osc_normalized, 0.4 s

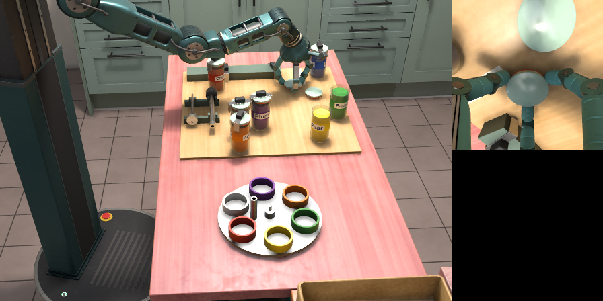R 616 303 24, 0 0 -100, -71 -71 1, 52, tips 0 -34 151, 30 17 152, -30 17 152. Base. Camera 757 -1255 962, -18 77 -61, 98 22 -2

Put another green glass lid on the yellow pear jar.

[0.021, -0.049, 0.138, 0.000, 0.000, 0.000, 0.54, 0.000, 0.042, -0.013, -0.054, -0.034, -0.023, 0.052, -0.034, -0.023, 0.000, 0.000, 0.000]
